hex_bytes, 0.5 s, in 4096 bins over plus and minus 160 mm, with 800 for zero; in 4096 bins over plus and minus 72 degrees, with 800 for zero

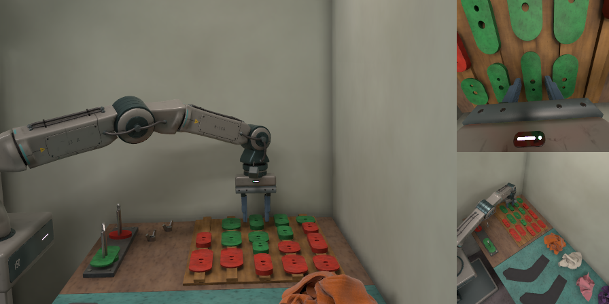R 63 443 1605, -1 100 0, -100 -1 0, 49. Base. Camera 478, -1 16 99, 100 3 0

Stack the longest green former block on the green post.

7FF7FF832800800800BF8800800800
